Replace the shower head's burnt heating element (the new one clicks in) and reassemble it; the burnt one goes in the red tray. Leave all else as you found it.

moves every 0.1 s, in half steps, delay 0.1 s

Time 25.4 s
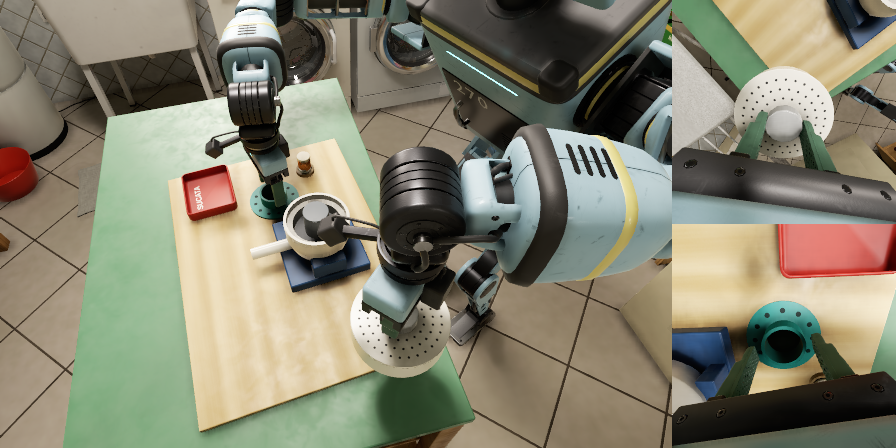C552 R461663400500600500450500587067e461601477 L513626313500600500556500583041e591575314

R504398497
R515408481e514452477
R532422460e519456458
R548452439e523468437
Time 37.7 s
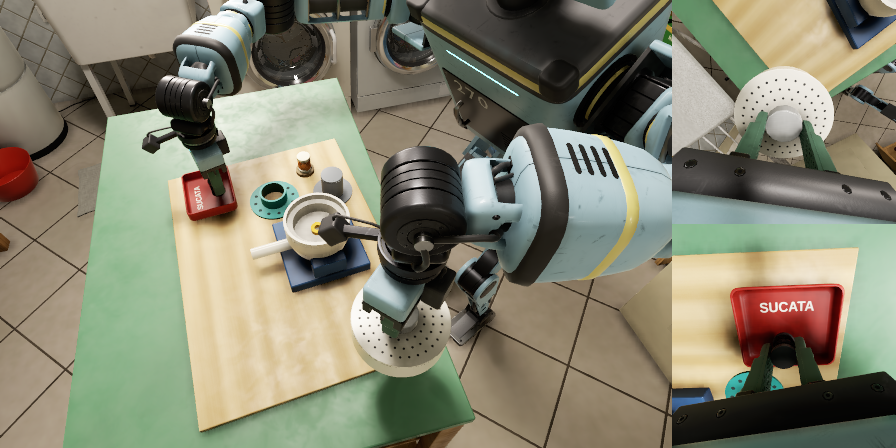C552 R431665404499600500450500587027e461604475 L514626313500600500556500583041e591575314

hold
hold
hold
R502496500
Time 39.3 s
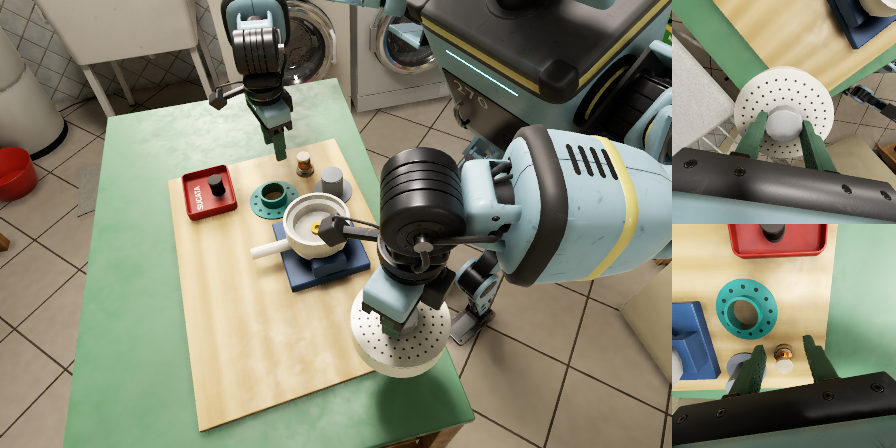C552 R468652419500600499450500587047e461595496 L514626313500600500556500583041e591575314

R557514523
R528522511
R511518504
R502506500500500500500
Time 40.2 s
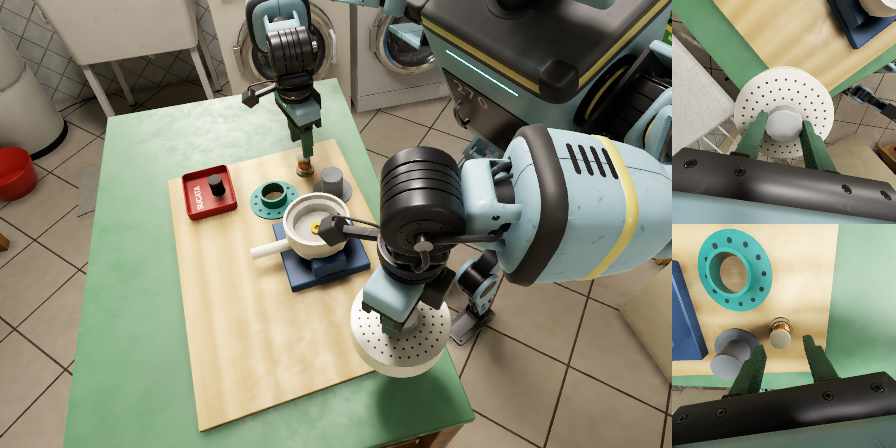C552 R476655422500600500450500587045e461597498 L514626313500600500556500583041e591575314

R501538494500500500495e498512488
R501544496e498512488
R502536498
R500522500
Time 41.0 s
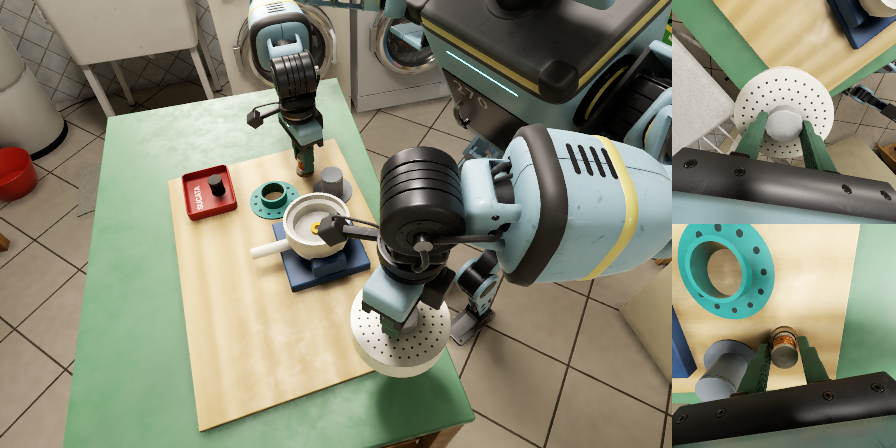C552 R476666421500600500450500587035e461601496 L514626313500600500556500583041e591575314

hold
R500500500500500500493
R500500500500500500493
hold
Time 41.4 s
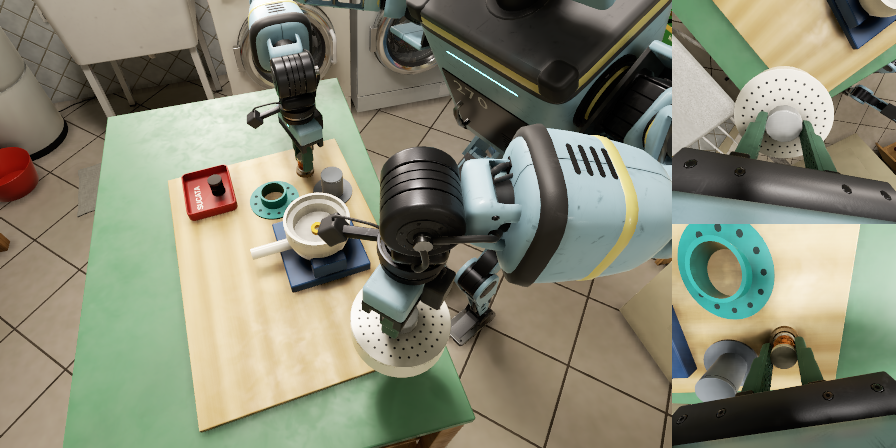C552 R476666421500600500450500587027e461601496 L514626313500600500556500583041e591575314

R500500500500500500493
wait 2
R500486500
R500466500
R500438500
R501416496
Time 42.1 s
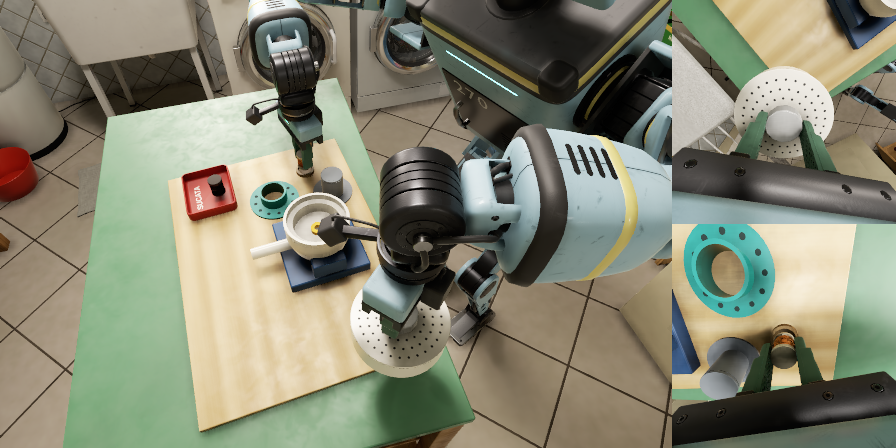C552 R476663421500600500450500587027e461600496 L513626313500600500556500583041e591575314

R505404481e509450480
R508408462
R513428435
R517454412
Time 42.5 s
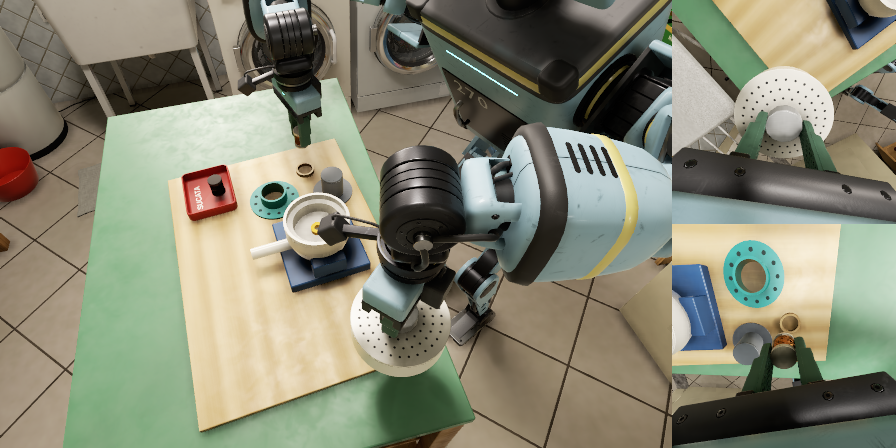C552 R477644417500600500450500587027e462590493 L514626313500600500556500583041e591575314

R519478399
R520492395e520488397
R520500393e527492400
R520502395e533498399
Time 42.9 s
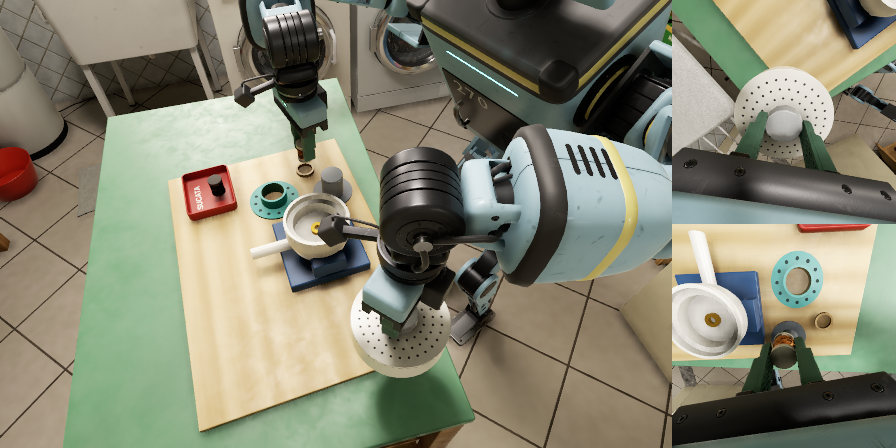C552 R481637396500600500450500587027e465586471 L514626313500600500556500583041e591575314

R519504399e538502404
R516508406
R511530433
R505548460
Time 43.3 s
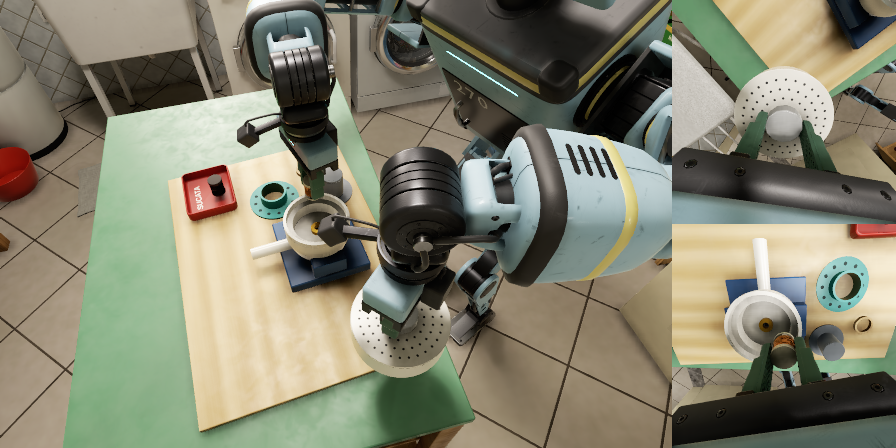C552 R485638374500600500450500587027e473586450 L514626313500600500556500583041e591575314

R499550484
R499538496
R500522502
hold
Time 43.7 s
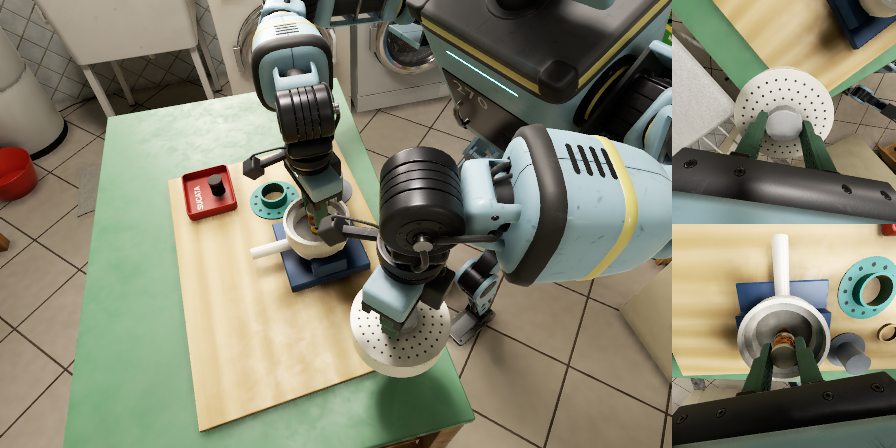C552 R486647369500600500450500587027e475592445 L513626313500600500556500583041e591575314

hold
hold
R500502498
R500504498
R502510498
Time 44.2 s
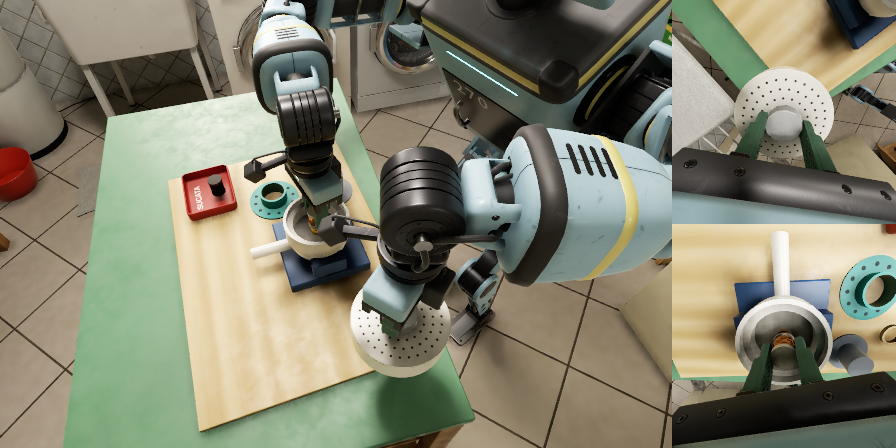C552 R486648369500600500450500587027e475592445 L514626313500600500556500583041e591575314

R500516500
R500520500
R500520500
R500524500
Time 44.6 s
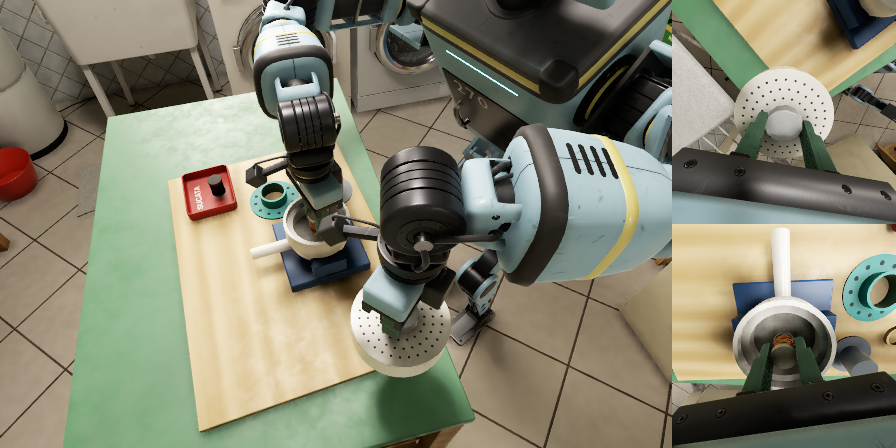C552 R486650369500600499450500587027e474594445 L514626313500600500556500583041e591575314

R500530500
R500530500
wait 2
R500518500
R500510500
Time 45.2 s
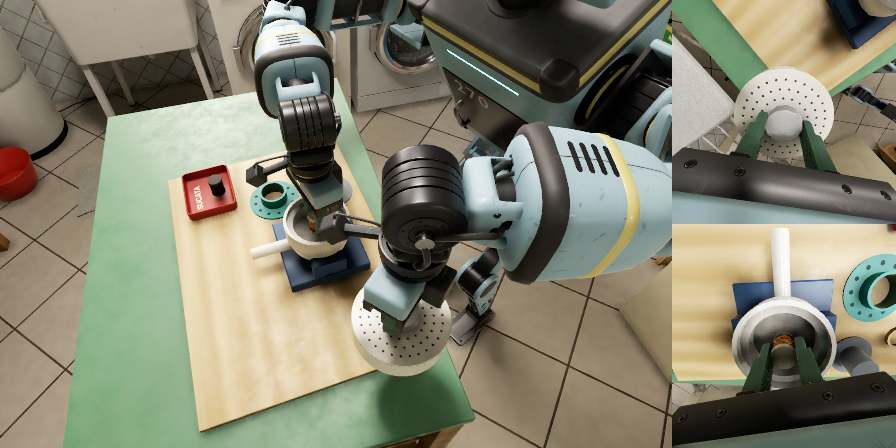C552 R486651369500600499450501587027e474594445 L514626313500600500556501583041e591575314

R500502500
R500498500
hold
R500496500
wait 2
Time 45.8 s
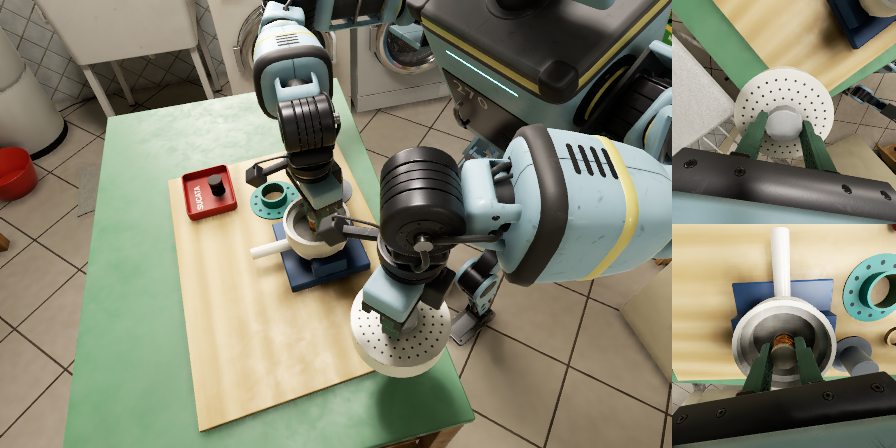C552 R486651369500600499450501587027e474594445 L514626313500600500556500583041e591575314

R500496500502500500517
hold
hold
hold
R500494500
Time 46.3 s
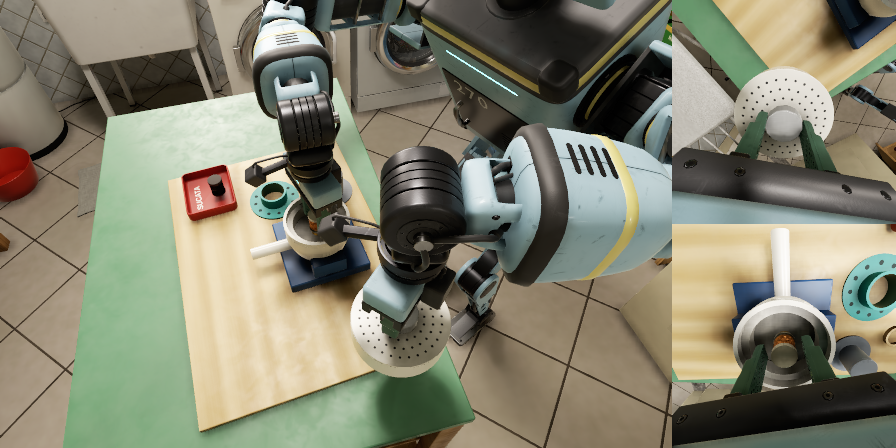C552 R486650369500600500450500587044e474594445 L514626313500600500556500583041e591575314

R500478500
R500458502
R503442508
R505448530500500500518
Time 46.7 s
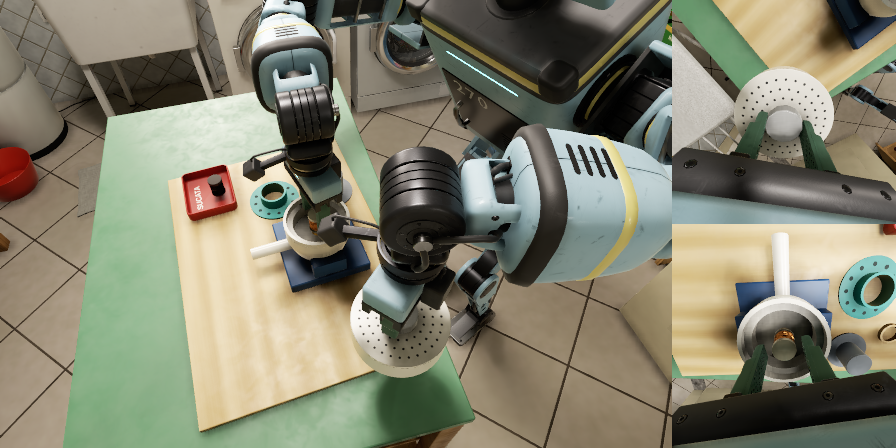C552 R486644369500600500450500587044e475590446 L514626313500600500556500583041e591575314

R510470557e479472552
R511490583
R513500599
R516506603
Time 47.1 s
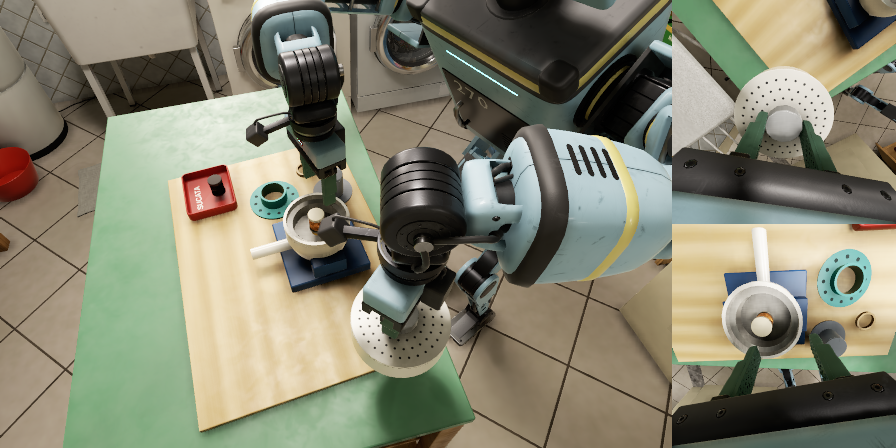C552 R488638380500600500450500587062e471586456 L514626313500600500556500583041e591575314

R516514601
R513534585
R508562559
R506570533e488528524
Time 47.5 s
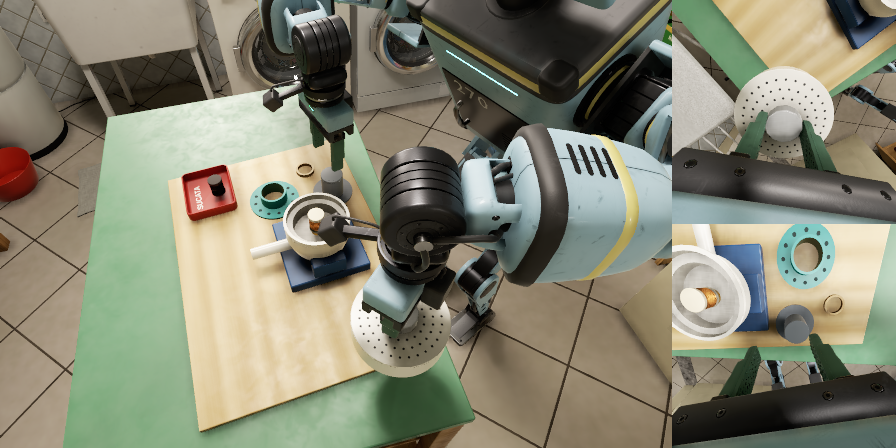C552 R491643403500600499450500587062e464589476 L514626313500600500556500583041e591575314

R502556512
R500532502
R500514500
hold
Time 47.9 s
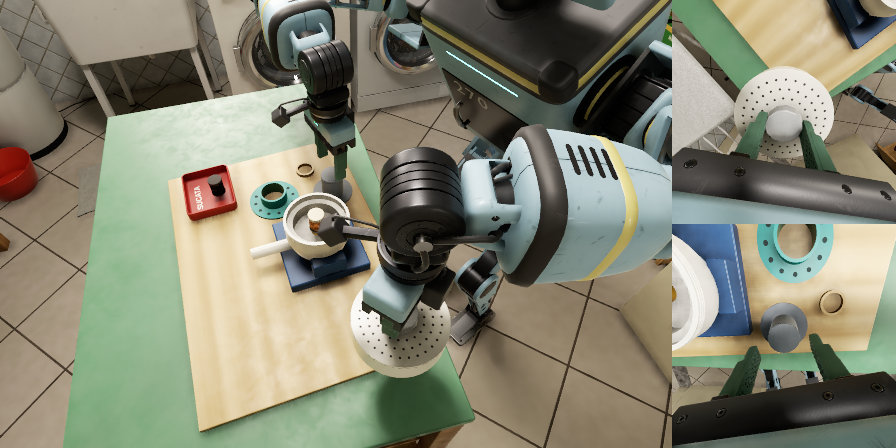C552 R492653405500600500450500587062e463592477 L514626313500600500556500583041e591575314

hold
hold
R502512500500500500497
R502526500
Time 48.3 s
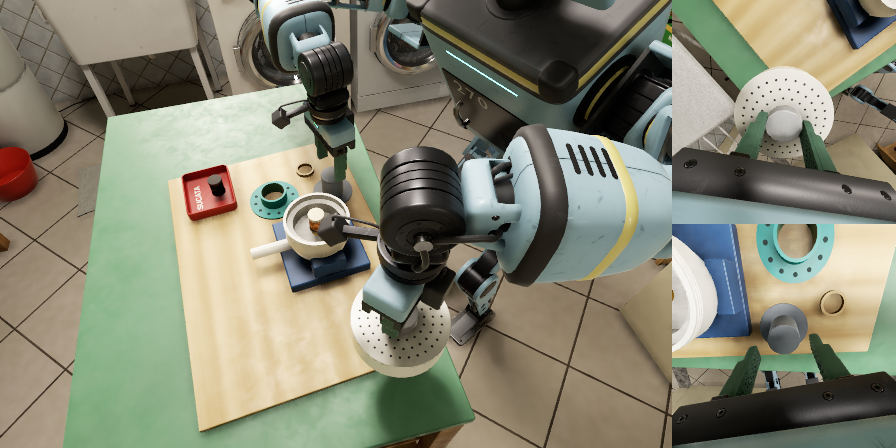C552 R491654405500600500450500587062e463592477 L514626313500600500556500583041e591575314

R500540500
R500542500500500500497
R500534500
R500520500500500502497
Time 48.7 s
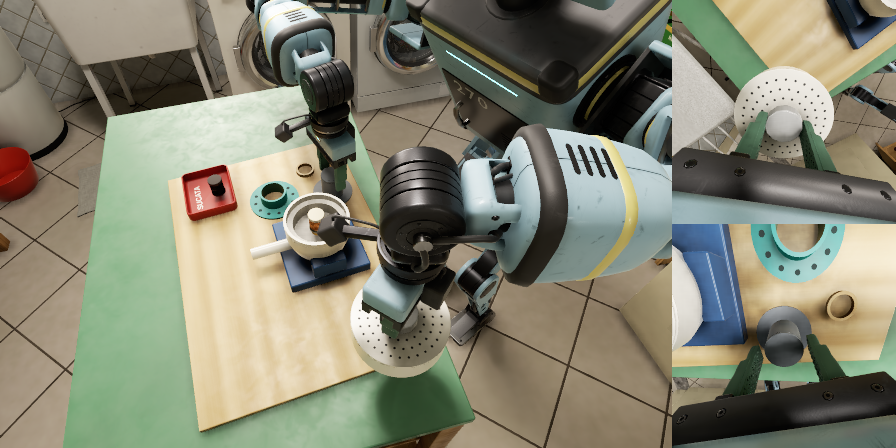C552 R492662405500600500450500587056e462596476 L514626313500600500556500583041e591575314

R500510500
hold
hold
R500500500498500498497
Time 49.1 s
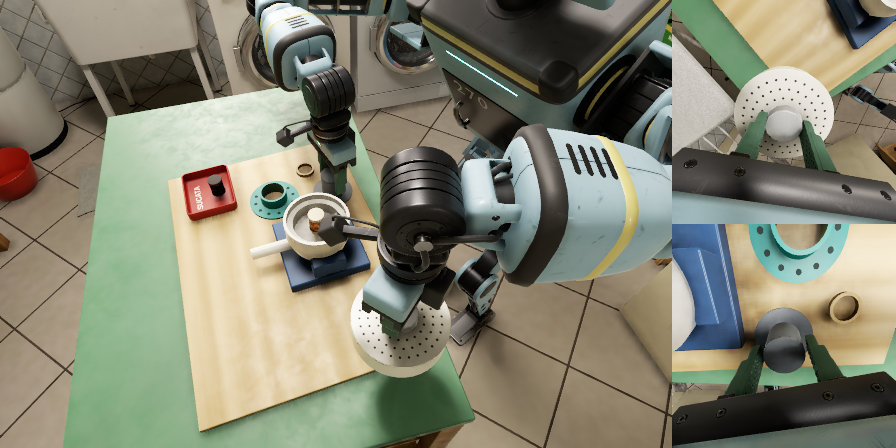C552 R492664405500600500450499587053e462598475 L514626313500600500556500583041e591575314

hold
R500500500500500500497
hold
R500500500500500500497
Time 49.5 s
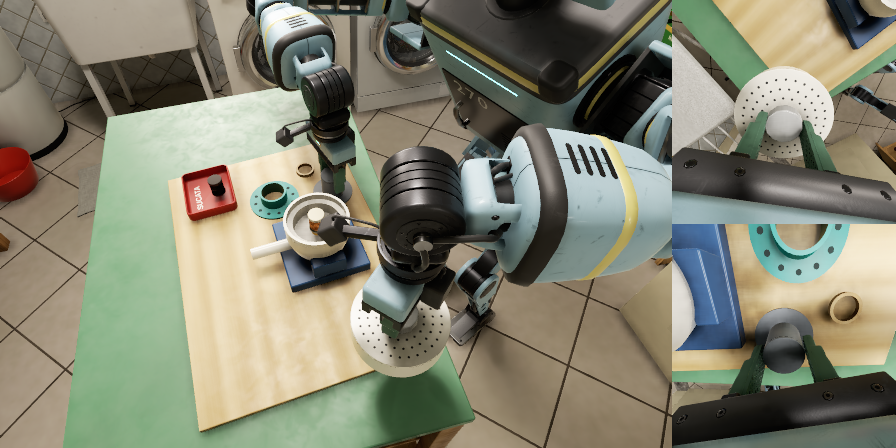C552 R492664405500600500450500587047e462598476 L514626313500600500556500583041e591575314

hold
R500500500500500500497
hold
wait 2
R500486500
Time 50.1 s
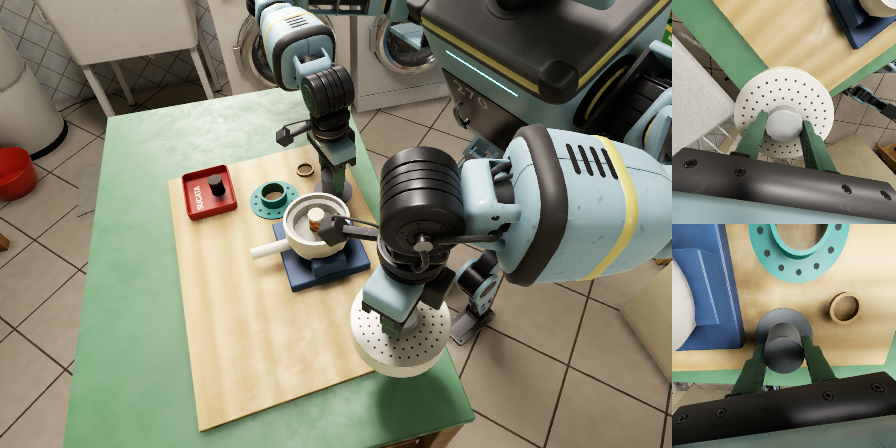C552 R492664405500600500450500587043e462598476 L514626313500600500556500583041e591575314

R500468500
R500440500e505464507
R500418500e509452506
R499404496e513450502
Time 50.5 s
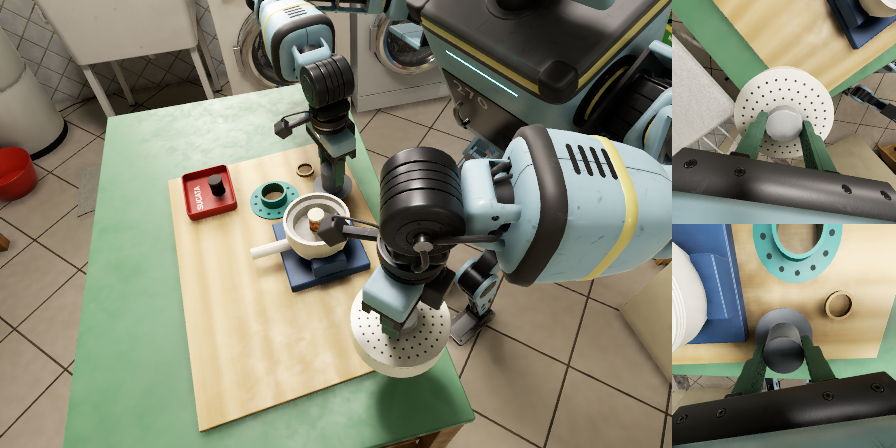C552 R492657405500600500450500587043e462594476 L513626313500600500556500583041e591575314

R500404486e515454491
R495418462
R491440437
R487468413
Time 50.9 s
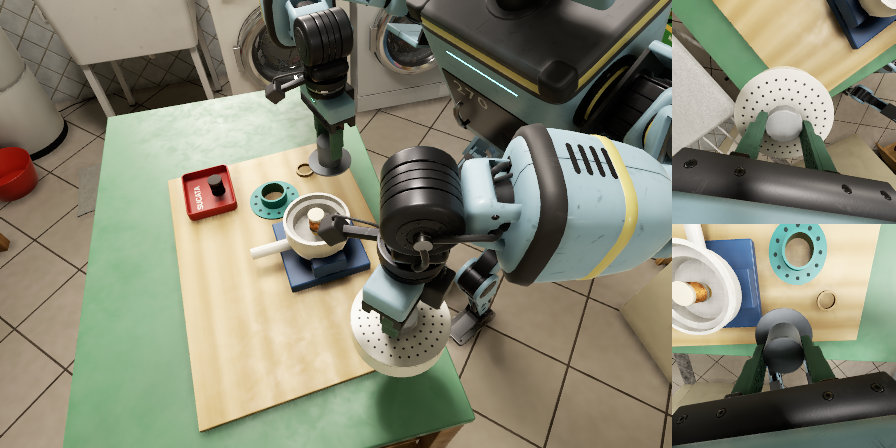C552 R491637401500600499450500587043e465584474 L514626313500600500556500583041e591575314

R485488401
R484500399
R485506403
R487520423
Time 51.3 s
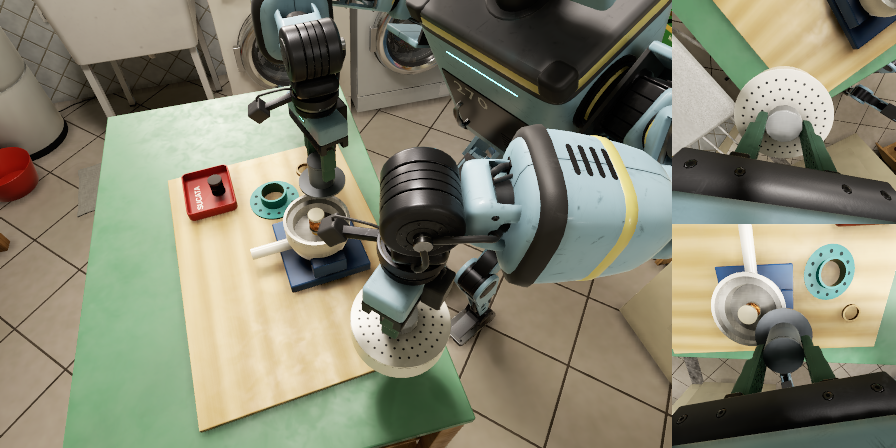C552 R488633381500600500450500587043e471584456 L514626313500600500556500583041e591575314

R491536447
R493540473e508518476
R497534492e499510496
R500520500
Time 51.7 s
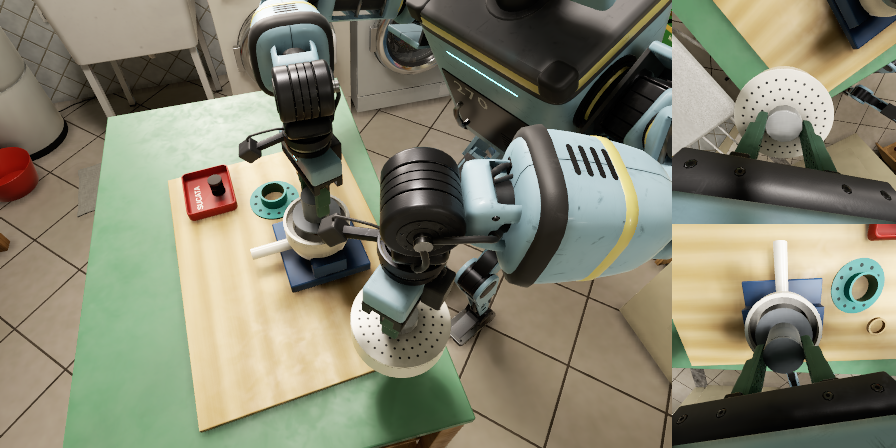C552 R486639369500600500450500587043e476588445 L514626313500600500556500583041e591575314

hold
hold
hold
R498502500
R500504502
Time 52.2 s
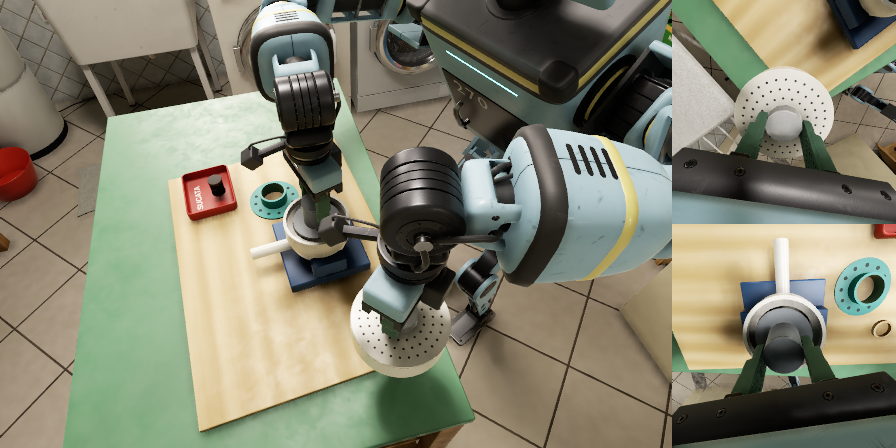C552 R486641369500600500450500587043e476589445 L514626313500600500556500583041e591575314

R500510502
R500514500
R500520500
R500524500
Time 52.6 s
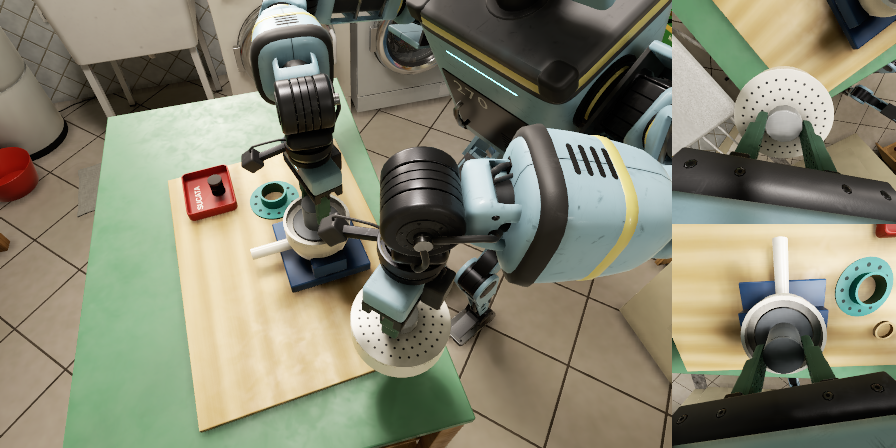C552 R486643369500600500450500587043e475590446 L514626313500600500556500583041e591575314

R500524500
R500520500
R500512500
hold
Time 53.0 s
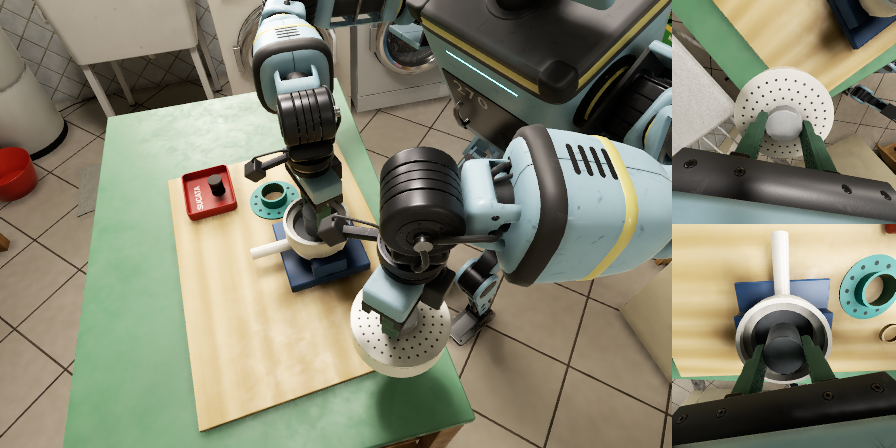C552 R486648369500600500450500587043e474592445 L514626313500600500556500583041e591575314

hold
R500502500500500500515
hold
hold
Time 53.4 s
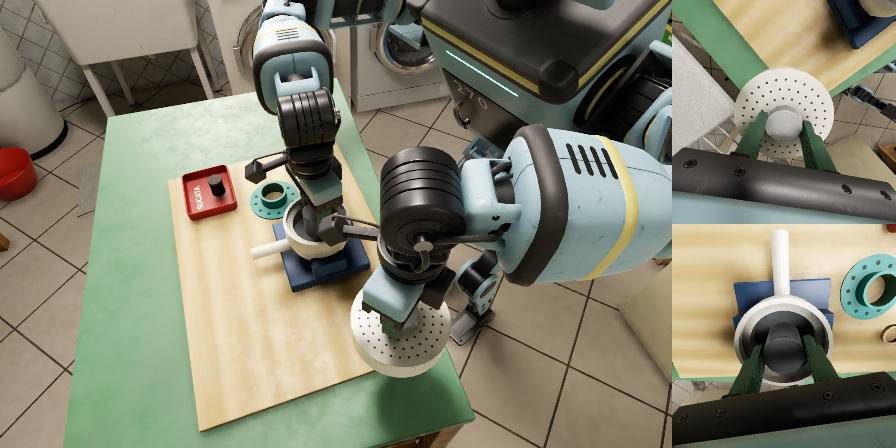C552 R486649369500600500450500587054e474592445 L514626313500600500556500583041e591575314

hold
R500492500
R500478500
R498462502
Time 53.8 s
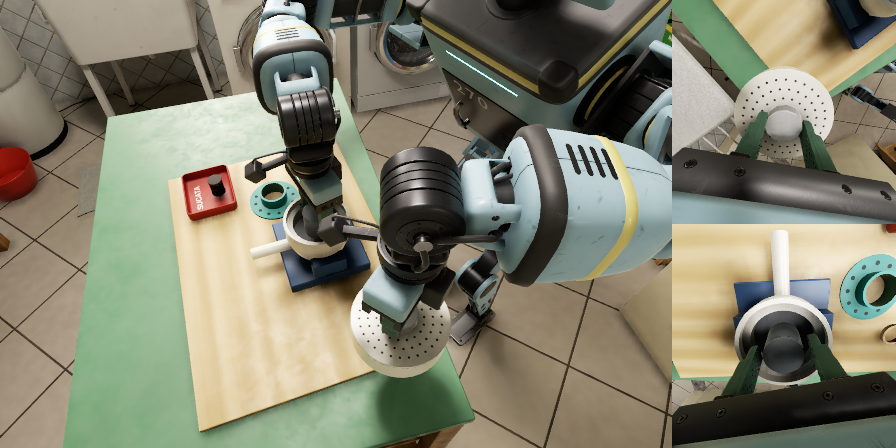C552 R486647369500600500450500587058e475592445 L514626313500600500556500583041e591575314

R495448507
R482454524500500500514
R462474547
R447492566
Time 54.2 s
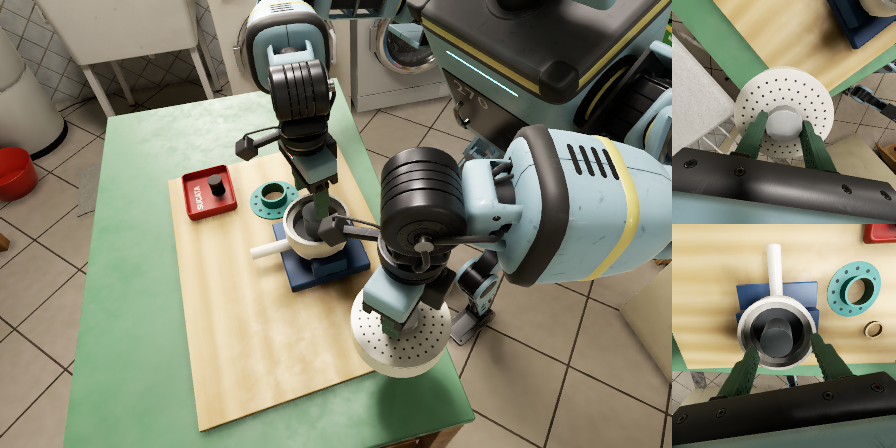C552 R483638372500600499450500587071e474588448 L514626313500600500556500583041e591575314

R438500576e466494575
R437502578
R437504580
R444522573502500500500
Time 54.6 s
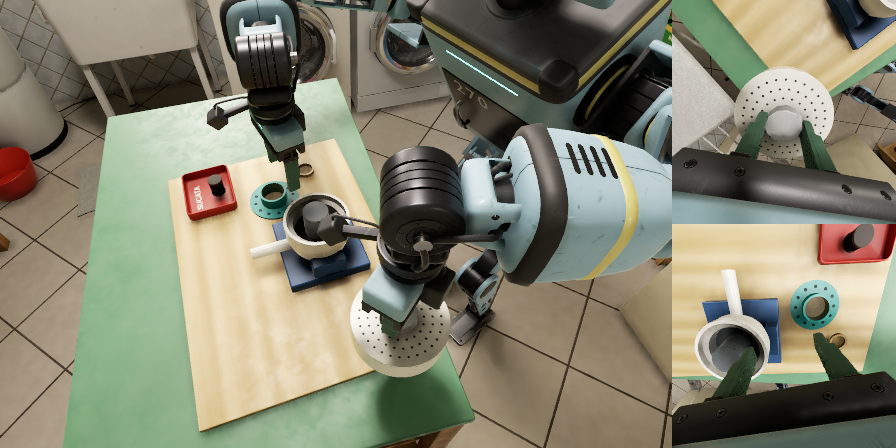C552 R468638391500600499450501587072e466588468 L514626313500600500556500583041e591575314

R453546559
R468570538
R485584517
R497578505
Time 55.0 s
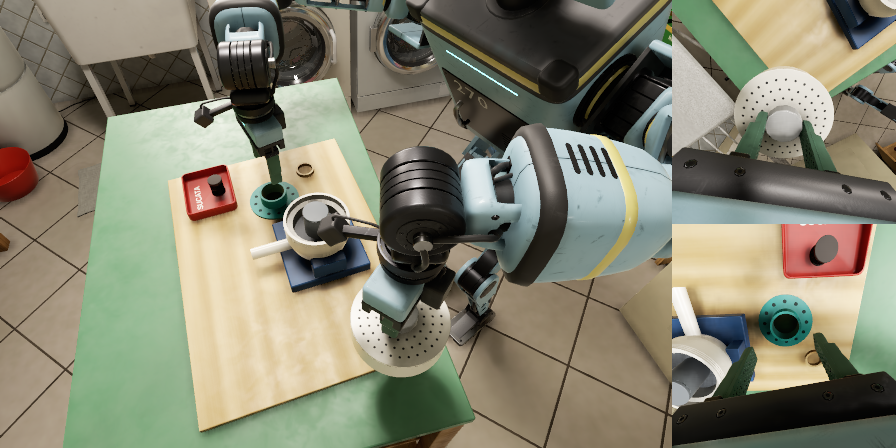C552 R461650400500600500450500587072e463593477 L514626313500600500556500583041e591575314

R500556500
R500530500
hold
R500502500
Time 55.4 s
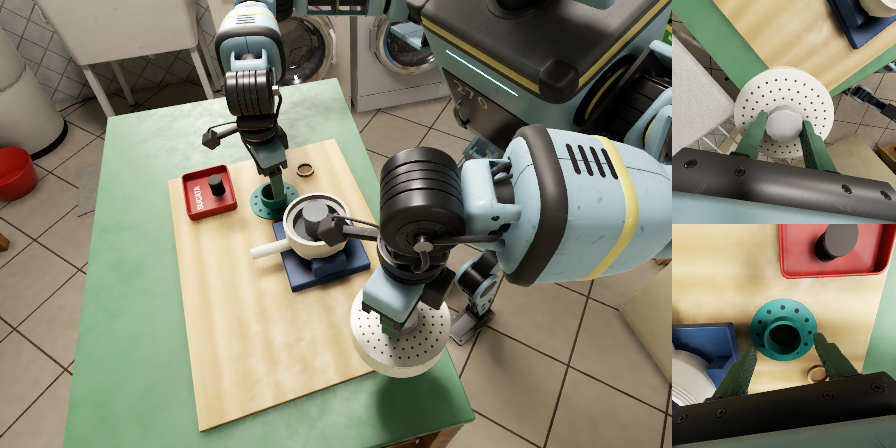C552 R461660400500600500450500587072e461600477 L514626313500600500556500583041e591575314

hold
hold
R500512500500500500497e500498500
R502524498
R502534498500500500497
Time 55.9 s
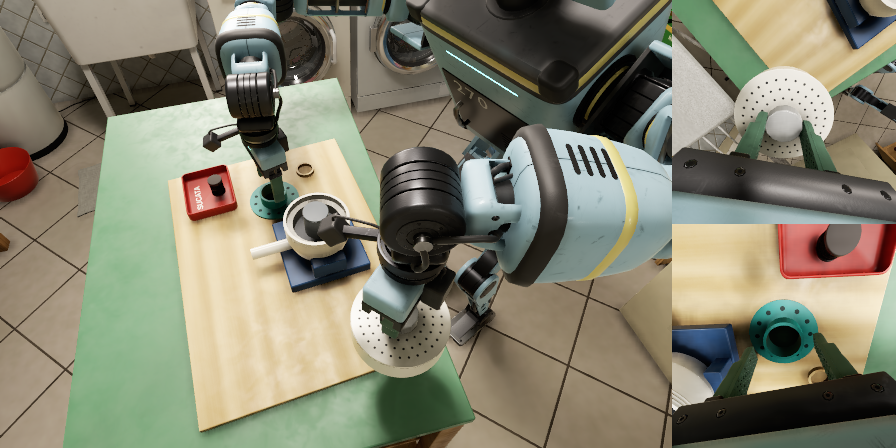C552 R461663400500600500450500587069e461600477 L514626313500600500556500583041e591575314

R500536500500500500497
R500530500500500500497
R500518500500500500497
R500510500500500500497
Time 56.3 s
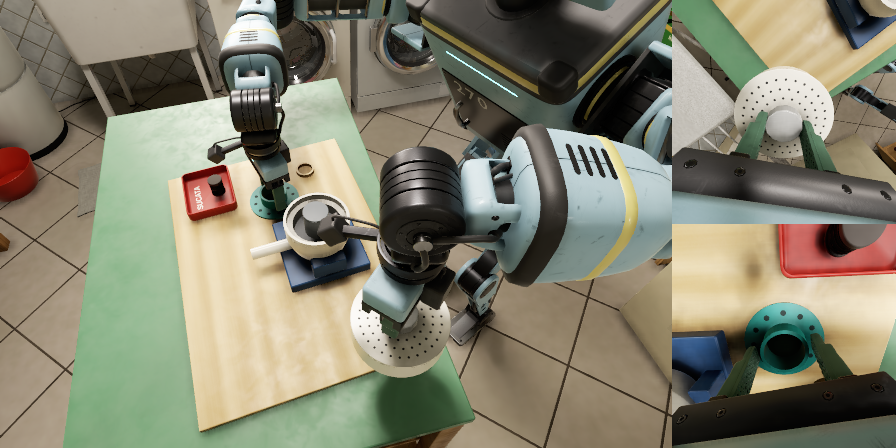C552 R461668400500600500450500587063e461603476 L513626313500600500556500583041e591575314

hold
hold
R500500500500500500497
hold
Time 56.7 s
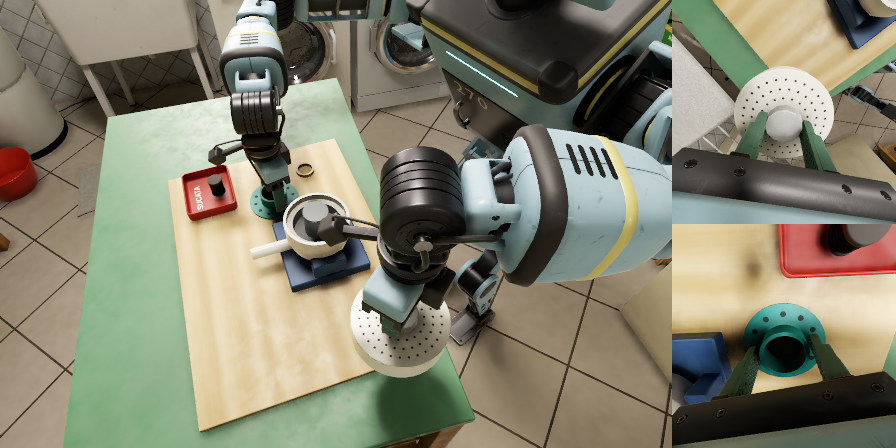C552 R461669400500600500450500587059e461603476 L514626313500600500556500583041e591575314

R500500500500500500497
hold
R500498500500500500497
hold
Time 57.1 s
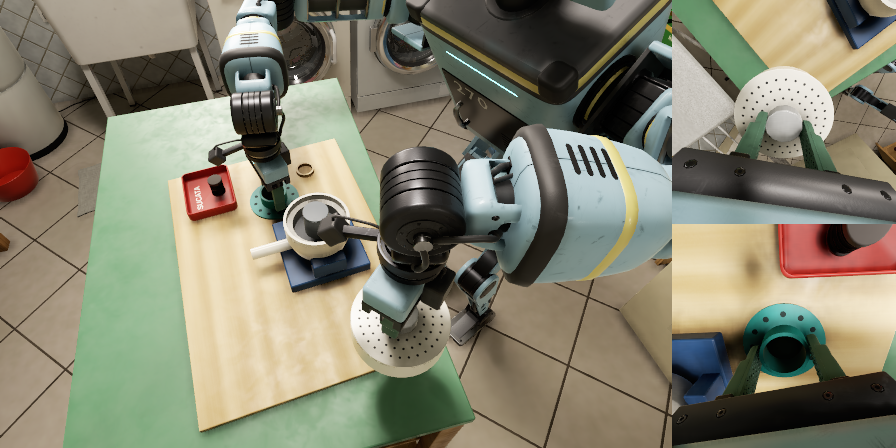C552 R461669400500600500450500587054e461603476 L514626313500600500556500583041e591575314

R500500500500500500497
hold
R500500500500500500497
R500500500500500500497
R500500500500500500497
R500500500500500500497
R500500500500500500497
R500496500500500500497
R502484500500500500497
R502468500500500500497
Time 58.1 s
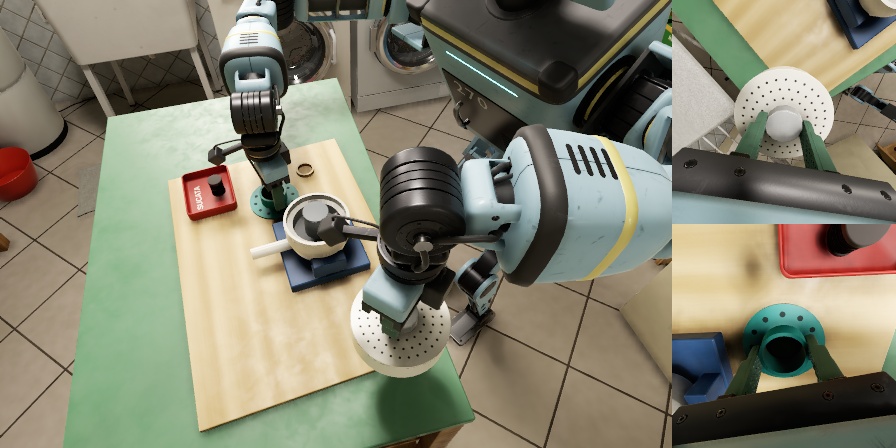C552 R461669400500600500450500587053e461603476 L514626313500600500556500583041e591575314

R500442500500500500497
R500416500500500500497
R502398498500500500497e509448505
R505396495500500500497e511448494
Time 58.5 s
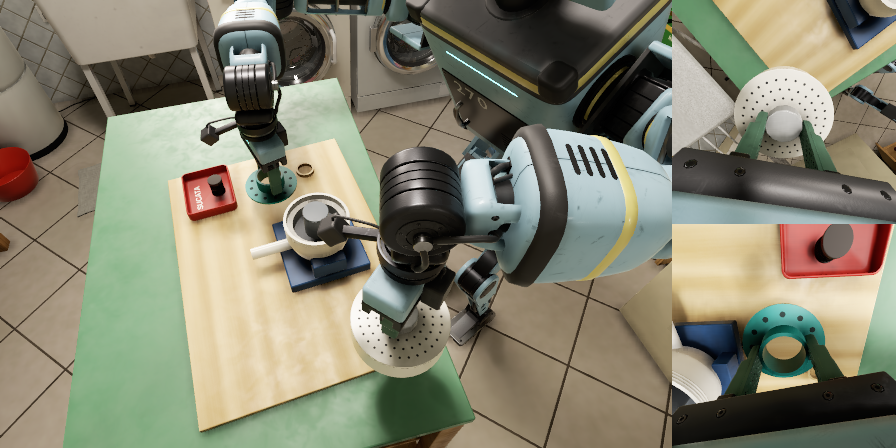C552 R461651400500600500450500587053e462595477 L514626313500600500556500583041e591575314

R520408476500500500497e516452473
R537430455500500500497
R552458436500500500497
R561482422500500500497
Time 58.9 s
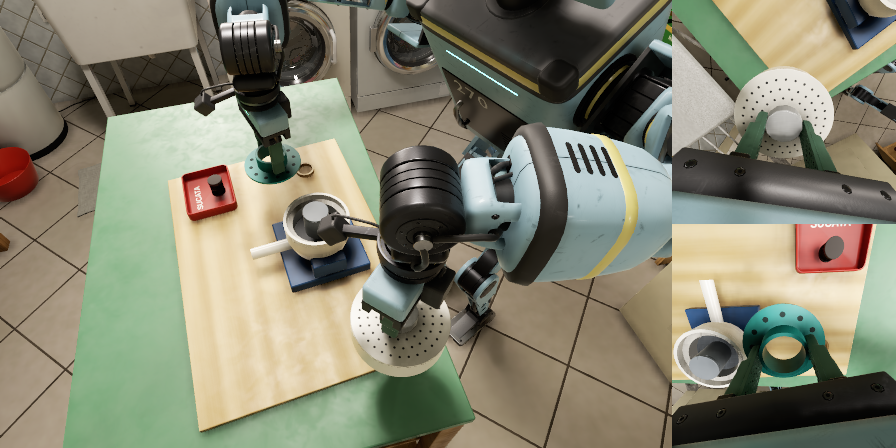C552 R467636393500600500450500587053e465588472 L514626313500600500556500583041e591575314

R567496417500500500497
R567500417500500500497
R558502427
R547506443e533498443
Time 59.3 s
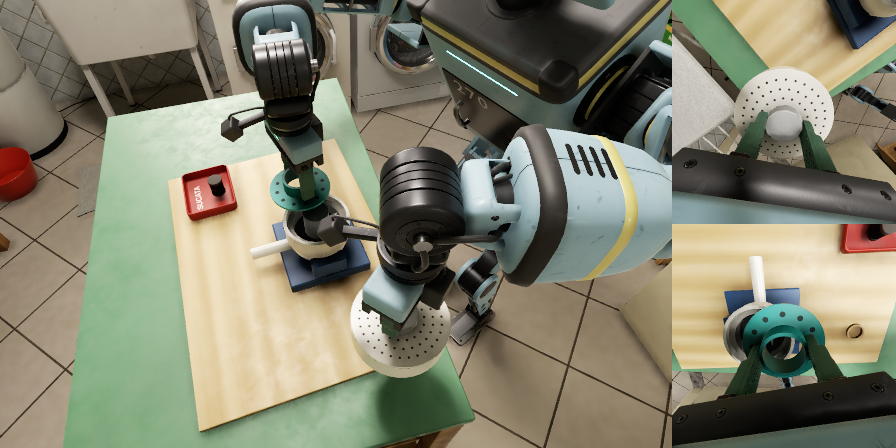C552 R481635375500600500450500587053e472586454 L514626313500600500556500583041e591575314

R529516467e519502468
R512522486e506508487
R501516496
hold
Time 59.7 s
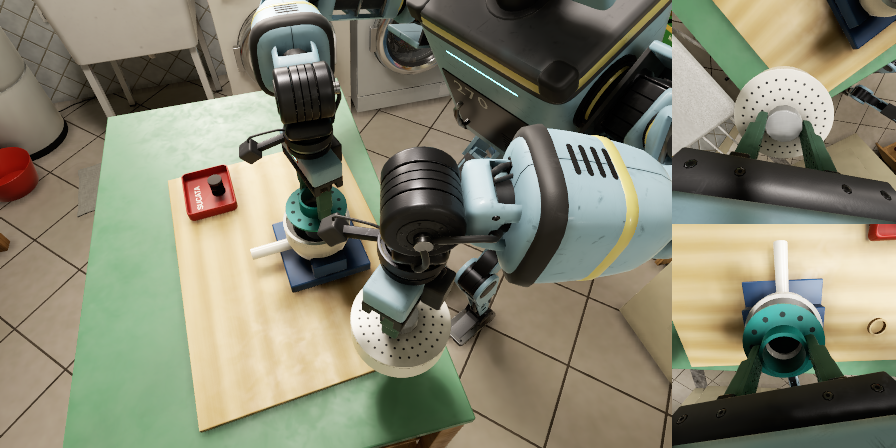C552 R486639369500600500450500587053e476587445 L514626313500600500556500583041e591575314

R500500500
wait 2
R498502500
R498506500
R498512500
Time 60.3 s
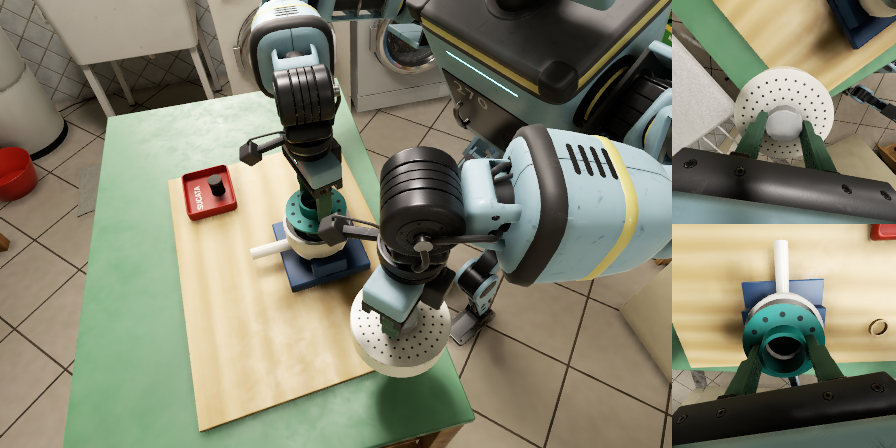C552 R486639369500600500450500587053e476588445 L514626313500600500556500583041e591575314

R500518500
R500526500
R500532500
R500530500
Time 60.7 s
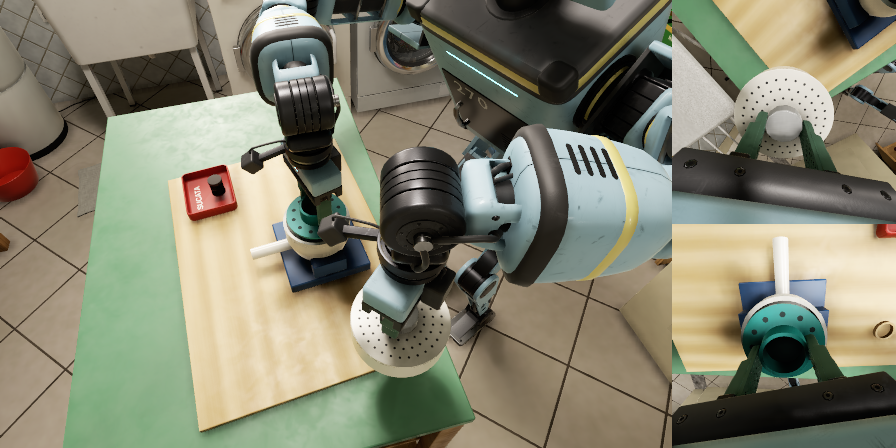C552 R486645369500600500450500587053e475591445 L514626313500600500556500583041e591575314

R500526500
R500514500
R500504500
hold
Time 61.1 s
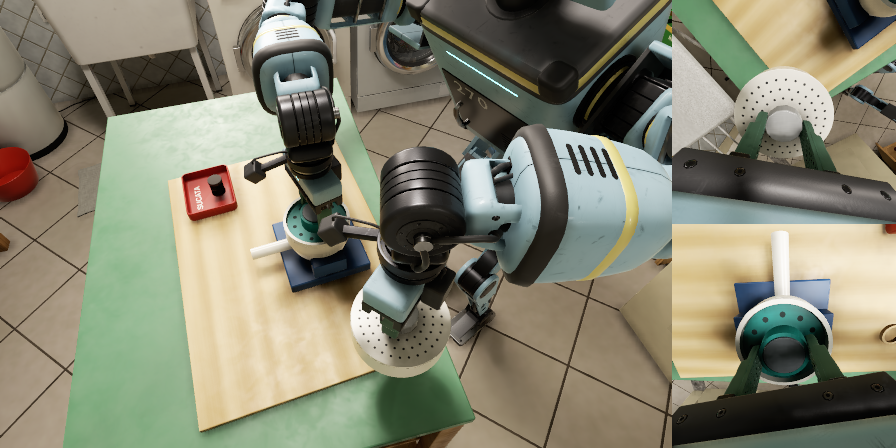C552 R486648369500600500450500587053e475592445 L514626313500600500556500583041e591575314

hold
R500502500500500500514
hold
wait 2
R500490500
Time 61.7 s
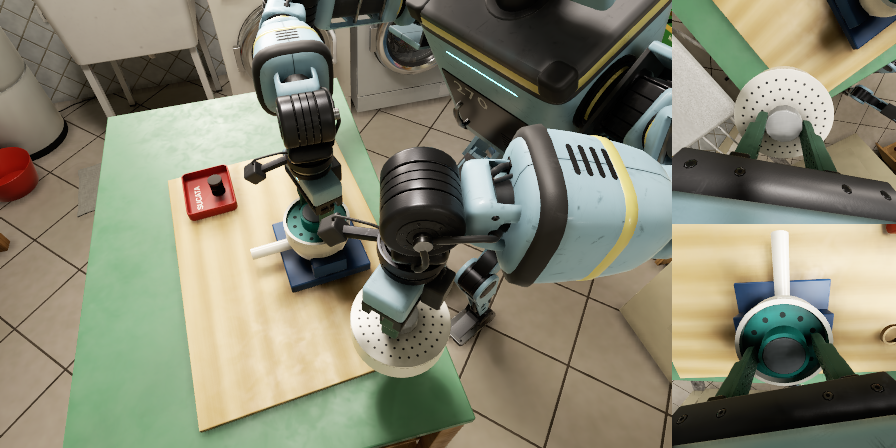C552 R486648369500600500450500587067e475592445 L514626313500600500556500583041e591575314

R500474500
R499452504 L495500509
R498432513 L490500522
R494434538 L475498545
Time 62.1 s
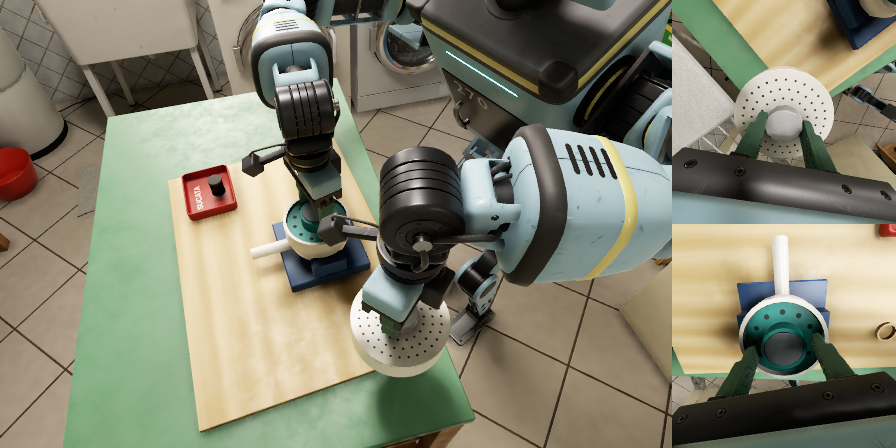C552 R486643369500600500450500587067e475590446 L513626313500600500556500583041e591575314

R490454571e473470568 L462498572
R482476596e463478592 L451500592
R480486607e463488602 L448500598
R483488609e467496603 L448500596
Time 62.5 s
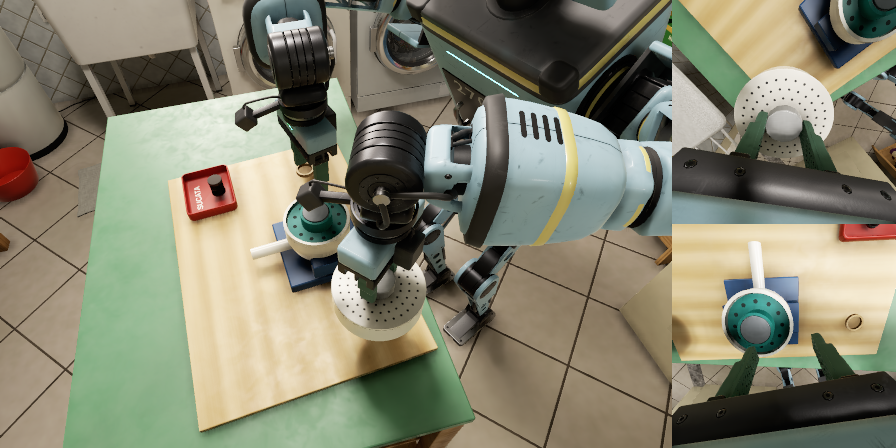C552 R483632382500600500450500587067e470583459 L506626328500600500556500583041e583573318

R483488609e475498602 L450498596
R481488609e482500607 L450498596
R481490609e488506608 L448498598
R482488607e496508604 L450500596
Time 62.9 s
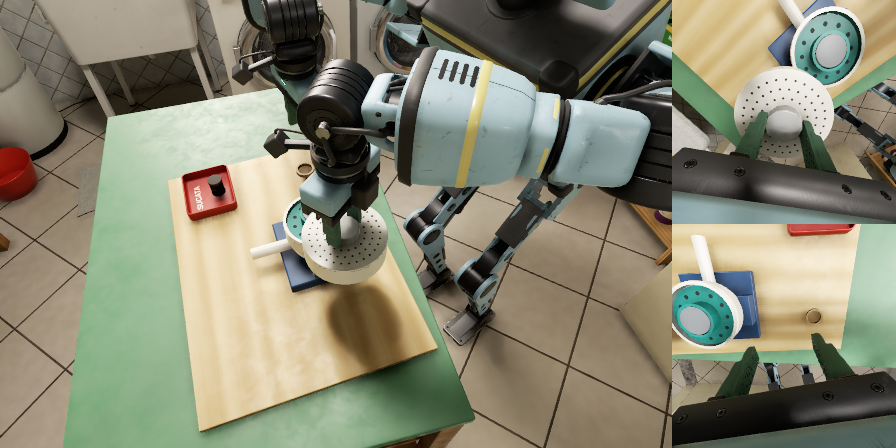C552 R479630406500600500450500587067e465583482 L495626349500600500556500583041e570570328

R484488604e502510605 L452506588
R485490588 L463520567
R490494561 L479544540e472512523
R496498533 L491552516e487510508
